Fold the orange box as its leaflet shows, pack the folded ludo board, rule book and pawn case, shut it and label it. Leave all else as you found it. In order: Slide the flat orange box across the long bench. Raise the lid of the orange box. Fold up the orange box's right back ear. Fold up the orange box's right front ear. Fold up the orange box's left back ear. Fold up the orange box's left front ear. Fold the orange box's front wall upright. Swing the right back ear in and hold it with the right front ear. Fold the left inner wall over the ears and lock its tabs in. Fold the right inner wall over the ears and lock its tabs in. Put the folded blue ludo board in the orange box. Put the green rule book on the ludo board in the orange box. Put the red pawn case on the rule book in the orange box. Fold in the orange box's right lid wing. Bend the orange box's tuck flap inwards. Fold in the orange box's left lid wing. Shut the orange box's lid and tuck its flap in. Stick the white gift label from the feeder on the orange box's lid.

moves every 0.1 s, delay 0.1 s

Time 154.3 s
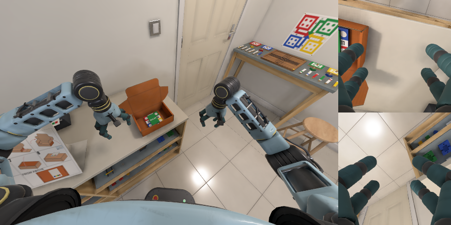C551 R553621331500600500400500508044t519470631i519530631m481530631r481470631e595594273 L445605315500600500429500429076t519546631i519454631m481454631r481546631e383568273 E504552

B496516524
R497498498500500500500 B495524537
R495498498 B493531548
B491538557
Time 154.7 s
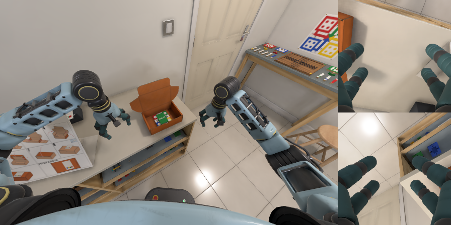C551 R552621330500600500400500508044t519470631i519530631m481530631r481470631e594594273 L444605314500600500429500429076t519546631i519454631m481454631r481546631e382568272 E504552

B489543564
B488546570
B487548574
B487549576
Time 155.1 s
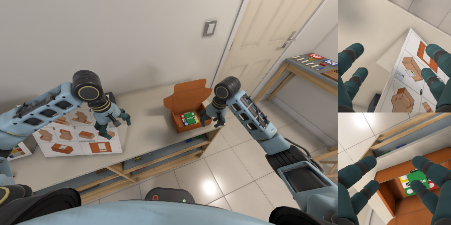C552 R553621330500600500400500508044t519470631i519530631m481530631r481470631e595594272 L445605314500600500429500429076t519546631i519454631m481454631r481546631e383568272 E504552

B487549576
B487547573
B488544567
B490539560
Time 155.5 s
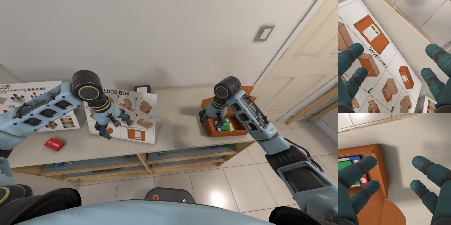C552 R553621330500600500400500508044t519470631i519530631m481530631r481470631e596594272 L445605314501600500429501429076t519546631i519454631m481454631r481546631e384568272 E504552

B492533551
B494526541
B496519529
B498511517
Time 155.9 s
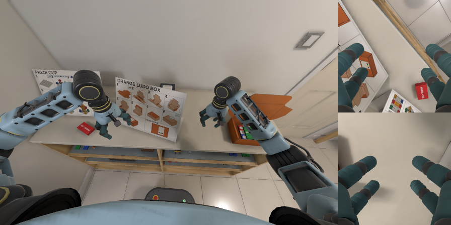C551 R554621331500600500400500508044t519470631i519530631m481530631r481470631e596594273 L446605315501600500429501429076t519546631i519454631m481454631r481546631e385568273 E504552

hold
hold
hold
hold
